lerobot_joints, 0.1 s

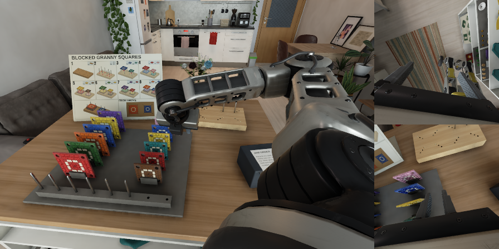R joints 109 82 -115 127 -125 95 -70, 379 -435 116, 25 -52 -82, -90 -43 0, 26. L joints 114 83 -83 127 -68 112 -132, 290 330 241, 0 0 -100, 0 -100 0, 110. Torso joints 406. Base. Head -53 34. Camera 93 -71 448, 49 -66 -56, -80 -60 0
{"right_j1.pos": 108.6, "right_j2.pos": 81.7, "right_j3.pos": -114.9, "right_j4.pos": 127.1, "right_j5.pos": -125.0, "right_j6.pos": 95.3, "right_j7.pos": -70.1, "right_grip.pos": 24, "left_j1.pos": 113.9, "left_j2.pos": 82.9, "left_j3.pos": -83.2, "left_j4.pos": 126.9, "left_j5.pos": -68.3, "left_j6.pos": 112.0, "left_j7.pos": -131.5, "left_grip.pos": 100, "t1.pos": 406.0, "forward.pos": 0.0, "left.pos": 0.0, "turn_left.pos": 0.0, "pan.pos": -53.4, "tilt.pos": 34.1}

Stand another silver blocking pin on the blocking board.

{"right_j1.pos": 107.8, "right_j2.pos": 73.4, "right_j3.pos": -114.8, "right_j4.pos": 130.9, "right_j5.pos": -121.4, "right_j6.pos": 98.4, "right_j7.pos": -60.5, "right_grip.pos": 24, "left_j1.pos": 113.8, "left_j2.pos": 83.0, "left_j3.pos": -83.3, "left_j4.pos": 126.9, "left_j5.pos": -68.4, "left_j6.pos": 111.9, "left_j7.pos": -131.6, "left_grip.pos": 100, "t1.pos": 406.5, "forward.pos": 0.0, "left.pos": 0.0, "turn_left.pos": 0.0, "pan.pos": -53.3, "tilt.pos": 34.1}
